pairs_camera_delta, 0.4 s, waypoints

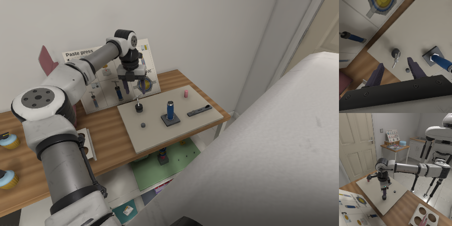R -155 -101 716, 1 73 69, 100 2 -3, 64. Camera 1410, 0 -73 -68

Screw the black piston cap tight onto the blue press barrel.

position x=+1 y=+38 z=+34 rotation rx=+0.1 ry=-0.5 rz=+0.4 grip=-8
